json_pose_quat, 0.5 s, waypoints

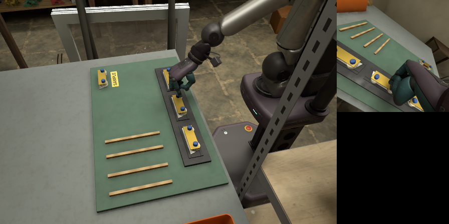R 455 26 82, -1 11 -99, 100 4 0, 0, tips 21 44 80, 17 48 125, 6 43 75, -10 40 67, -22 38 59. Base. Camera 655 669 737, -15 -65 -75, -97 23 1
{"arm": {"position": [0.455, 0.026, 0.082], "rotation": [0.043, -0.690, -0.721, -0.038], "gripper": 0.000, "thumb": [0.021, 0.044, 0.080], "index": [0.017, 0.048, 0.125], "middle": [0.006, 0.043, 0.075], "ring": [-0.010, 0.040, 0.067], "little": [-0.022, 0.038, 0.059]}, "base": [0.000, 0.000, 0.000]}

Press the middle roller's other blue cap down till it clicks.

{"arm": {"position": [0.455, -0.001, 0.063], "rotation": [0.040, -0.688, -0.724, -0.043], "thumb": [0.021, 0.044, 0.081], "index": [0.017, 0.049, 0.125]}, "base": [0.000, -0.001, 0.000]}
